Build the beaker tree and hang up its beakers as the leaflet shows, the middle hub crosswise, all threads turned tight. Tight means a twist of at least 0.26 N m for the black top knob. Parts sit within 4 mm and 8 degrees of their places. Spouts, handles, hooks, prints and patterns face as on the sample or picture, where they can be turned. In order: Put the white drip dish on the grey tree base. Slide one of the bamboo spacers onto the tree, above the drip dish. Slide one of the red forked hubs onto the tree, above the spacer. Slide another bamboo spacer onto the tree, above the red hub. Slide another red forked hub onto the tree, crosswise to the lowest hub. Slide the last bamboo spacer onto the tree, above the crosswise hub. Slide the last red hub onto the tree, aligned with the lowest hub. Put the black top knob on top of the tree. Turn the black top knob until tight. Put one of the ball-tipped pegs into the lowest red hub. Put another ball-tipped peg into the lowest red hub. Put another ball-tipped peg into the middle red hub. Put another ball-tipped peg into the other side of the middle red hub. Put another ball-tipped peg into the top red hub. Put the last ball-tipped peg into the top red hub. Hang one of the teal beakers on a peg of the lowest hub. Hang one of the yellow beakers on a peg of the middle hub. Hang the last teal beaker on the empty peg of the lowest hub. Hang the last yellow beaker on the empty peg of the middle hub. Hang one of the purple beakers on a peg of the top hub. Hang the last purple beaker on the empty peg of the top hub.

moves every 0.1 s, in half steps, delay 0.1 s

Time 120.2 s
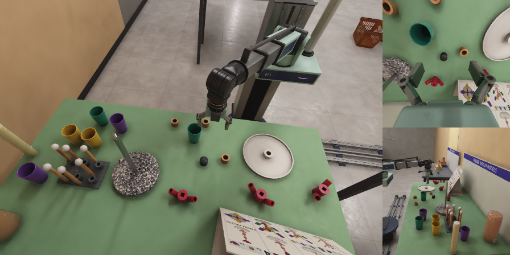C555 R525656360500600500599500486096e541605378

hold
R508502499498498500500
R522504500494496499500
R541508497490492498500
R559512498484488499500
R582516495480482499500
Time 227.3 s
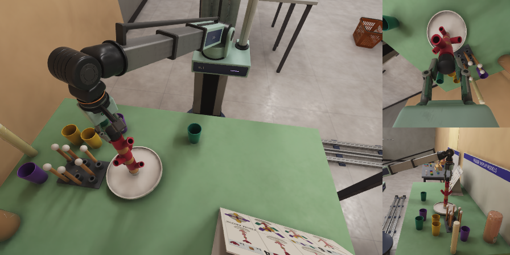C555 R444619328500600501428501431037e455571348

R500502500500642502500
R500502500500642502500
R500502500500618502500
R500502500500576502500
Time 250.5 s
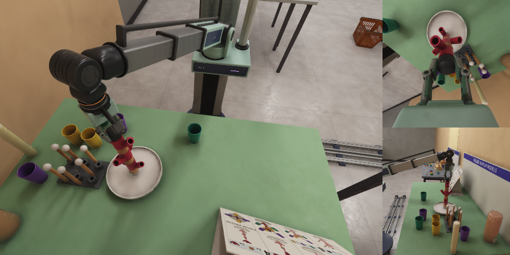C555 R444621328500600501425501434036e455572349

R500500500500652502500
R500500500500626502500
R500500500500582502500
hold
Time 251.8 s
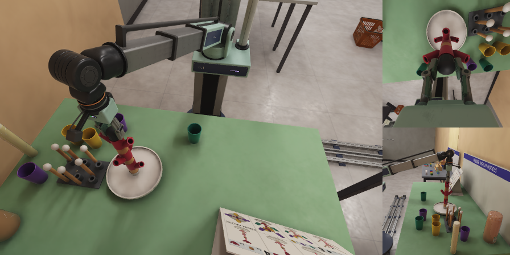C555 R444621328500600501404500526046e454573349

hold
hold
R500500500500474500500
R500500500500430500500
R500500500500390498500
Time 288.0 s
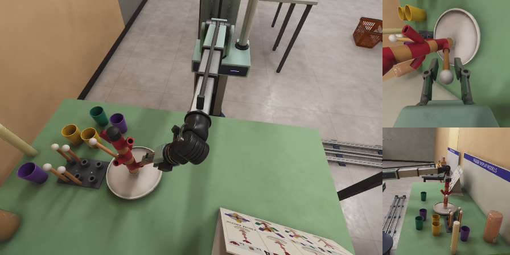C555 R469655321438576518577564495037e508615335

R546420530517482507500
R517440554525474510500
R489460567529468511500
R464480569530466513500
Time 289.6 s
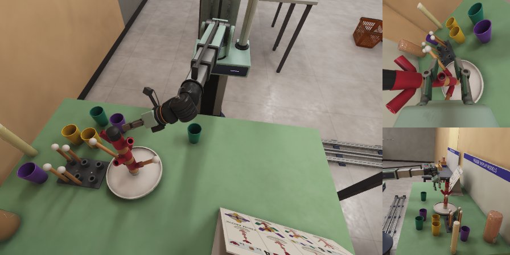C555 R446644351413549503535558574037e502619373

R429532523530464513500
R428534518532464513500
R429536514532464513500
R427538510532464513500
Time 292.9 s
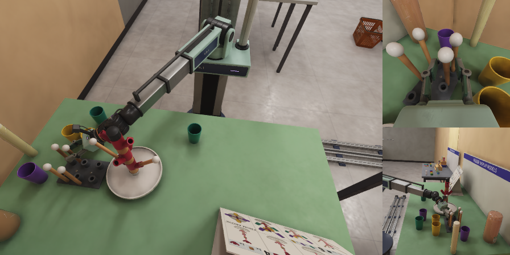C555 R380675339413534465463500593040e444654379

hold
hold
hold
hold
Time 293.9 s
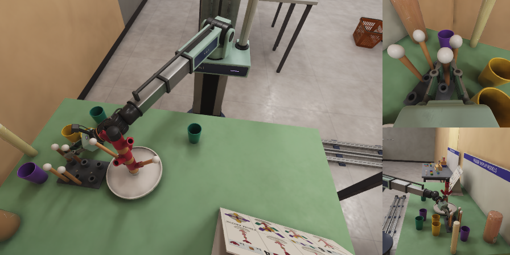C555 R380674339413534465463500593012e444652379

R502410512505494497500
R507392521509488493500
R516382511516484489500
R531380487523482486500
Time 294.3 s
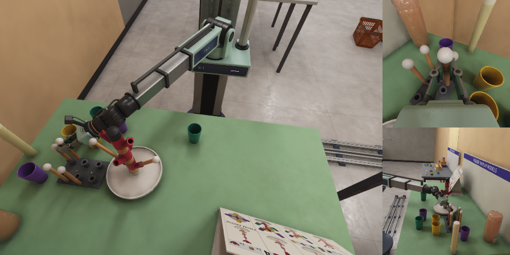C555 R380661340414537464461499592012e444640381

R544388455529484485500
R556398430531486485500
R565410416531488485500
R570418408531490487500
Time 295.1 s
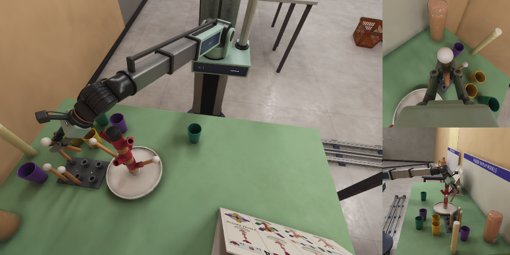C555 R398631321426560468447479582012e452602361

R595458404528496492500
R601464407527496494500
R604474412525496494500
R607484419525496494500
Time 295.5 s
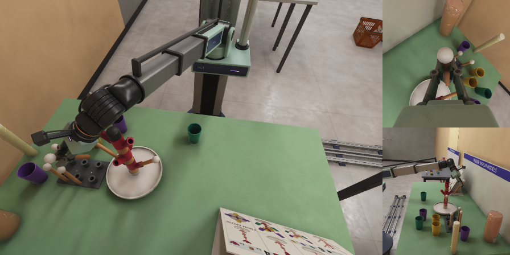C555 R413623306430567476444468576012e463591342

R597500441521496495500
R583516465517498495500
R557526489511498498500
R534526506
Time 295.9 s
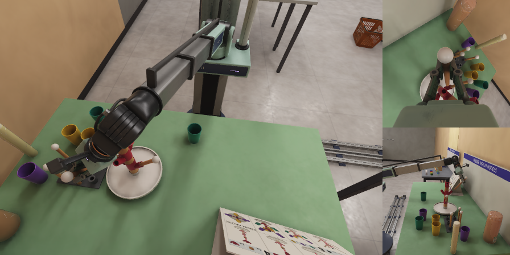C555 R429622296432572484441461571012e476588328

R514520511
hold
R501506504500500498500
R500502500
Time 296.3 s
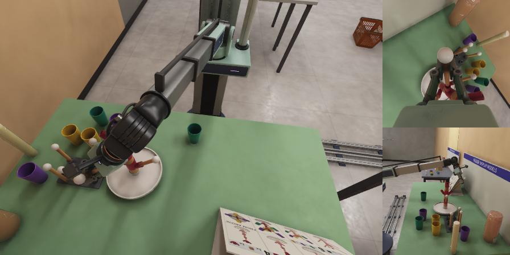C555 R433626296432572485441459569012e479591328

hold
hold
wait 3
R501508506
R502516512502500500500
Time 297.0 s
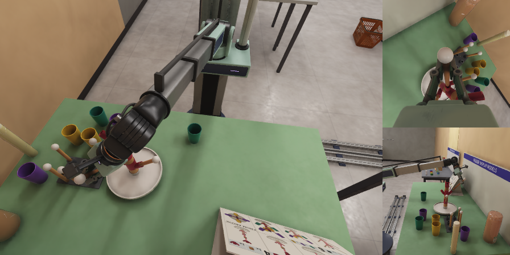C555 R433626296433573485440459569012e479591328

R505522519
R505524521
R507526521
R507526521
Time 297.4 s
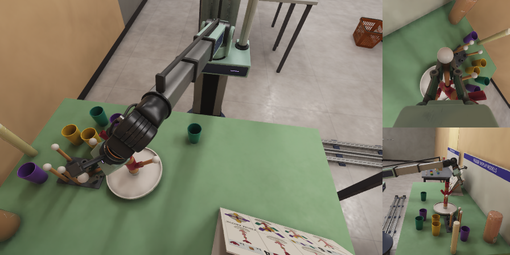C555 R434629299433573486440459569012e480593330

R507528521
R506530523
R506532525
R506532525
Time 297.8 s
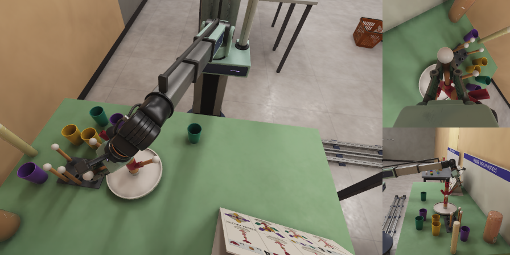C555 R435632301433573485441459569012e481596333

R506530523
R505526519
hold
hold
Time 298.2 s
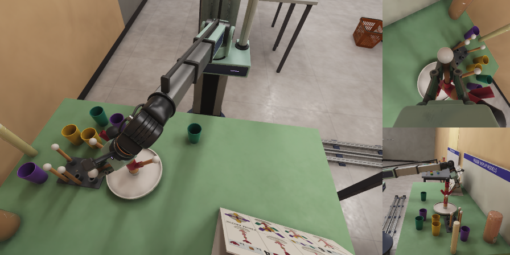C555 R436636304433573485441459569012e482600336

R501510506
hold
hold
R499504504
R500500500500500500524
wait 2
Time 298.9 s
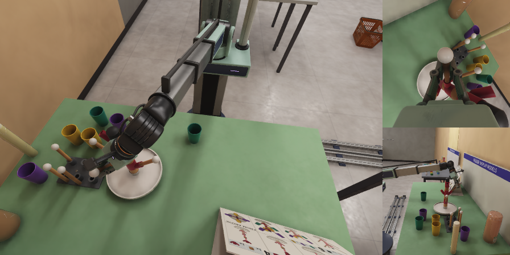C555 R436636305433573485441459569012e482600336

hold
hold
hold
R508490501
R518480503
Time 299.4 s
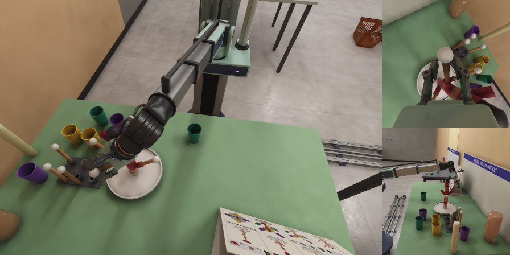C555 R436636305433573485441459569036e482600336

R532466505
R539454509
R537436518501504496500
R526420529500508488500
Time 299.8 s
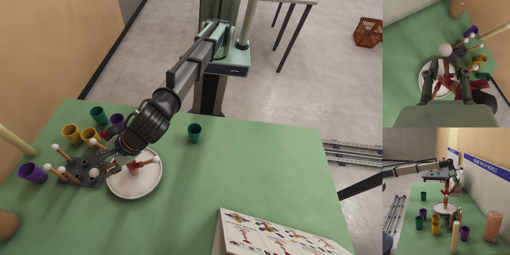C555 R440631306433573485441459569036e485596337

R494422537498516477500
R458436544497522469500
R426468542496528465500
R407496535496530463500
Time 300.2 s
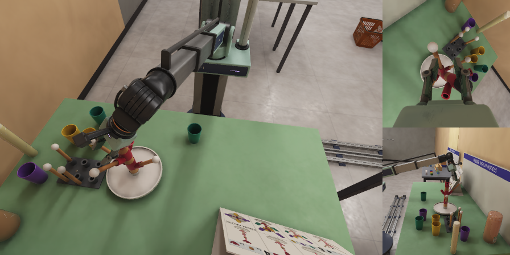C555 R439619312441580490442467575036e483583340

R398522528496532463500
R393538519496530463503
R392550514496532463500
R391558510494532463504
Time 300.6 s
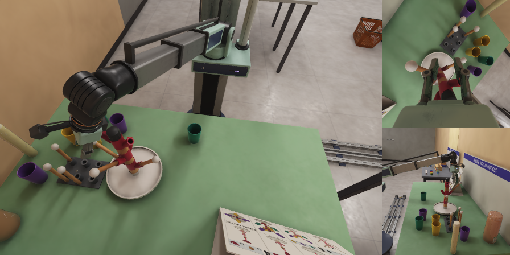C555 R425621316455589496449478583036e461578339

R389566508496532463500
R388570506494530463500
R388578504496530463500
R390584504496530465500
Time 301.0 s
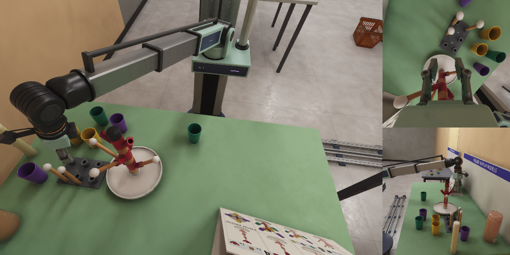C555 R405633317477597501463491592040e435583337

R400592504495528467500
R413598502497524471500
R435598501497518479500
R457592501498512486500
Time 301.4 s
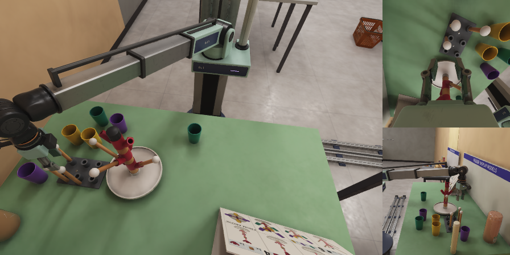C555 R389647317495600501476498597040e410594336

R478574500
R489554502
R496532501
hold
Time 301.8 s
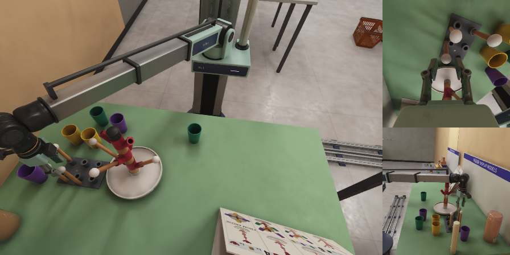C555 R385659317500600501480499598040e401605336

hold
hold
hold
R500512500
R500526498
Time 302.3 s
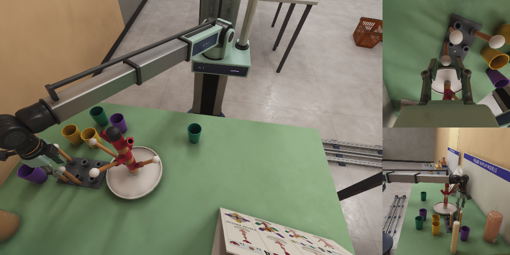C555 R385660317500600500480499598040e401607336

R500548498
R500566498498500500500
R500576500
R500578500
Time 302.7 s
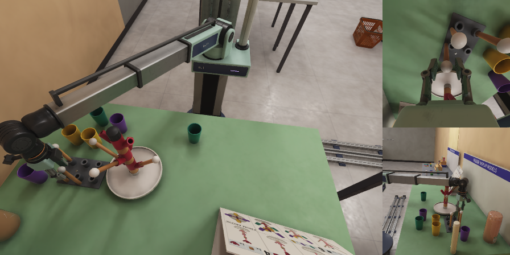C555 R385666317500600500480500598040e401612336

R500566500
R500554500
R502542500
R500532500
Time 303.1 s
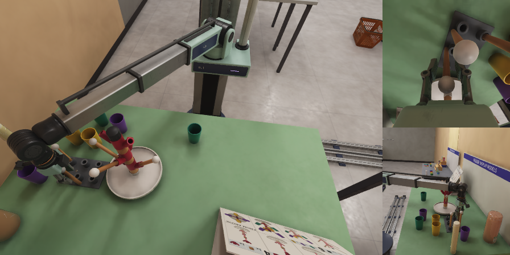C555 R385678317500600500480500598040e401623337

hold
R500510500
hold
R500502500500500500460
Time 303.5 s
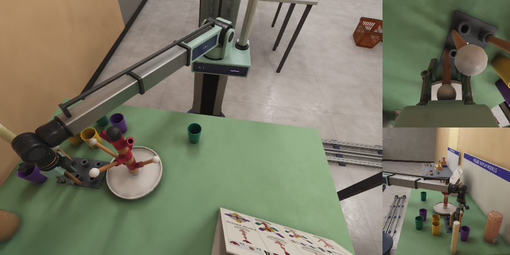C555 R385682317500600500480500598040e401626337

hold
R500500500
hold
hold
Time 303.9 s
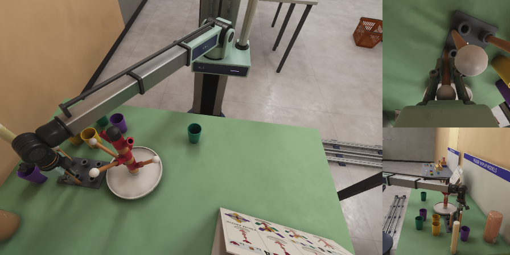C555 R385682317500600500480500598013e401626337

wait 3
R500488500
R500472500
R500450500
R502432500
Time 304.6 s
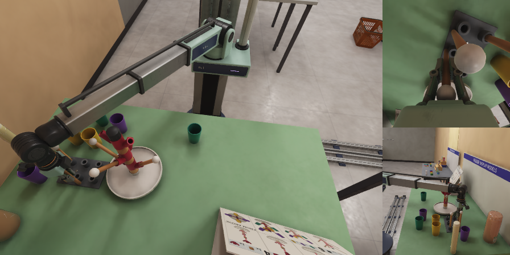C555 R385680317500600500480500598013e401625337

R511412506494502501500
R526396513488502502500
R543386521479504505500
R556382530475504506500
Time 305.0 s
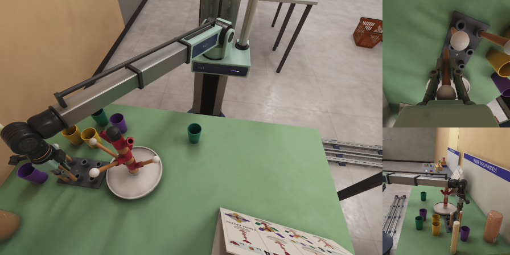C555 R386670317500600498480502598013e403614339

R565384535470504507500
R571388538466504507500
R576390543464506508500
R580394546464506508500
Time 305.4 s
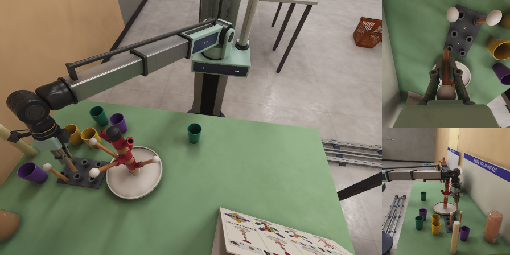C555 R395651322496599484482515597013e414598352

R583402550464506508500
R586408557466506507500
R588420565466506507500
R593432574470506507500
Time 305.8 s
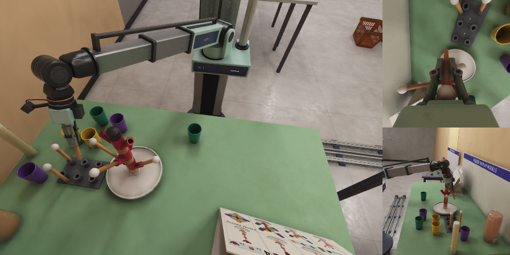C555 R409633331491593463484535592013e429587370

R596450583473506506500
R601468588477506504500
R606482585479506505500
R610492579481504505500
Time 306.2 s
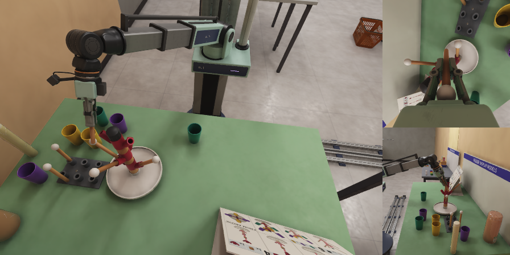C555 R424623343486585450486549586013e446584391

R616500570483504503500
R616510560486504502500
R601524539488504500500
R578536517490502500500
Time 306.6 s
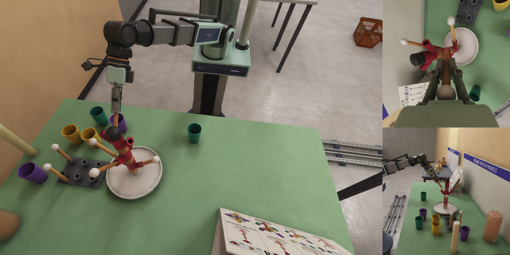C555 R442623356483579442487557581013e465587407

R545540497
R518534487
R504522487
hold
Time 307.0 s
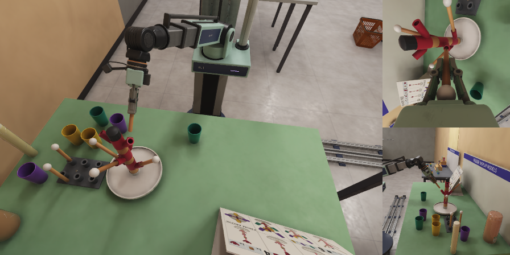C555 R452628357482577438488560579013e475594412

hold
hold
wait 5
R499508496
R496516489
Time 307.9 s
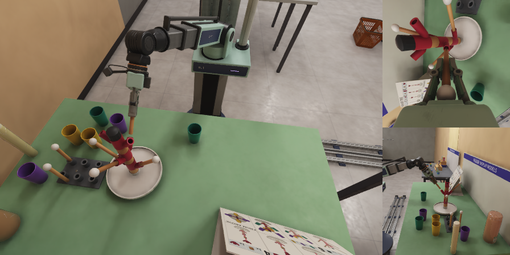C555 R452630356482577438488560579013e475595411

R495524483500500502500
R493526481
R493526481
R493526481
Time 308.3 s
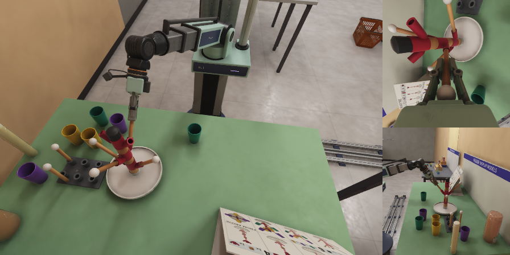C555 R451633354482577438487560579013e474597409

R493526479
R492530476
R492532474
R490532474
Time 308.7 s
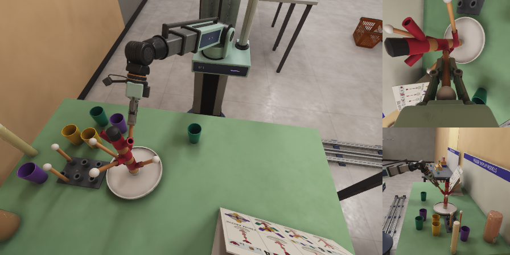C555 R450637351482576438487561579013e473600406

R492530474
R493524479
R494518485
R496514489
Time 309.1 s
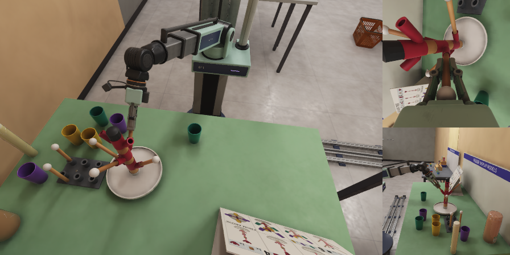C555 R449640348482576438487560579013e473603404

hold
hold
hold
R498502498
R500500500500500500524
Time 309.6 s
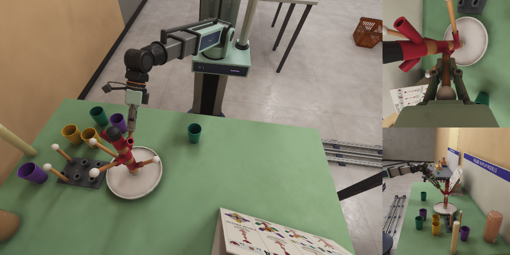C555 R449641348482576438487561578013e472604403

R500498502
hold
hold
hold
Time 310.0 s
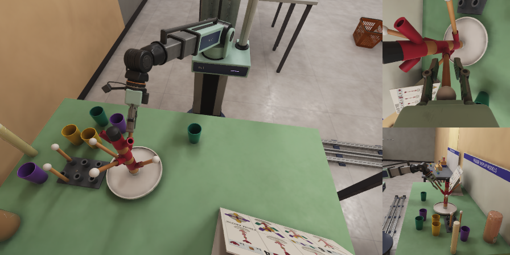C555 R449640348482576438487561578037e472604403

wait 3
R503490509
R507478517
R511462530
R513450541
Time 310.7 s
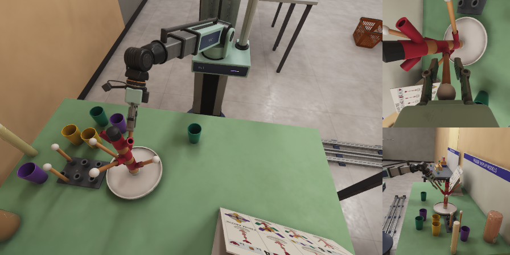C555 R449640349482576438487561578037e473603405

R515432555
R513422565500502498500
R484424558503512492500
R450440544509522483500
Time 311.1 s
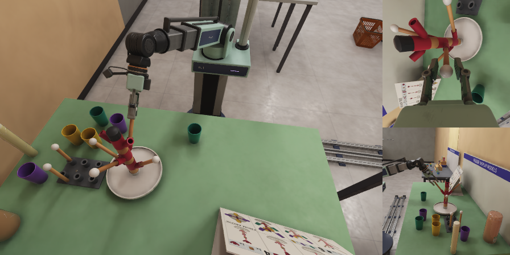C555 R452629357482576438487561579037e475595412

R414470520512530478500
R392494504515534472500
R384514491515536472500
R379524484515538470500
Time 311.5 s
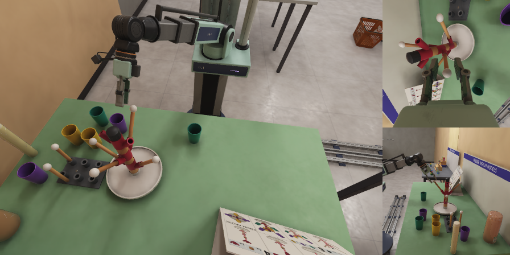C555 R441622362482581445505557582037e465586412

R377530482517538470500
R378534480517538470503
R378536480517538472500
R378538478515538472500
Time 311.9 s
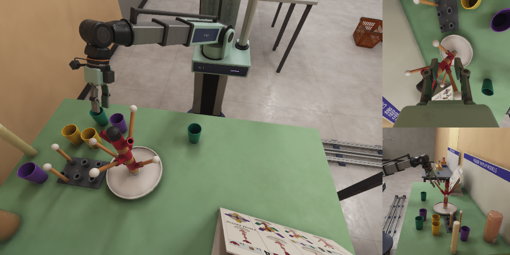C555 R424626359485588455528548583037e445585402

R378540478515540472500
R376542475515540472500
R377542473517538472500
R377546473517538470500
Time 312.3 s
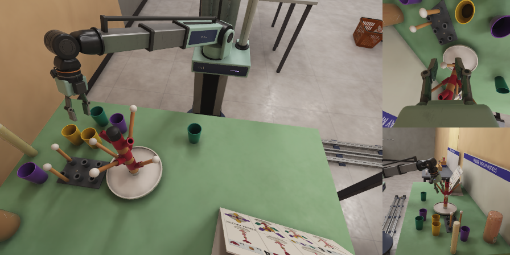C555 R402633355492594466554533577040e424587391

R379550474517538470500
R379556474515538472500
R387566471514536474500
R397578471514534476500
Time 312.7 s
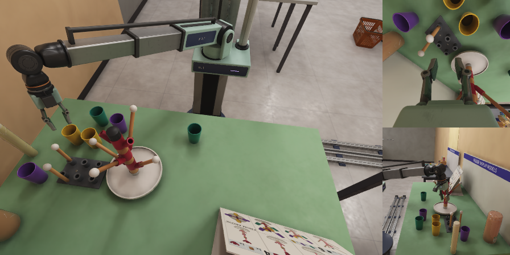C555 R385640351500597475572517568040e400592381

R424586471512526480500
R451588476506518487500
R477572482503510492500
R492554488
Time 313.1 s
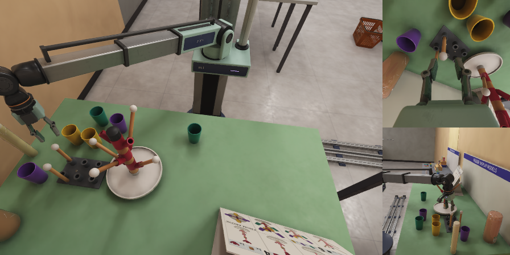C555 R369654346510598482584502554040e382602372

R497532493
hold
hold
hold
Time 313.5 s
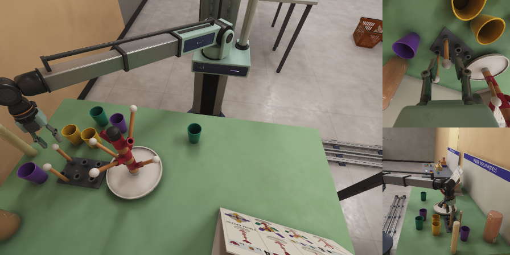C555 R368661344511598482585500552040e380609371

hold
R502512498
R503526496
R506548491
R508564487
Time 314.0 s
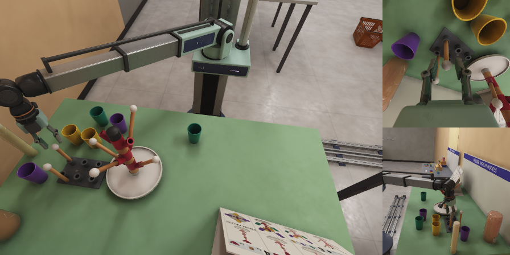C555 R368662344511598482585500552040e381610370

R508574487
R508576487
R506566489
R506554489
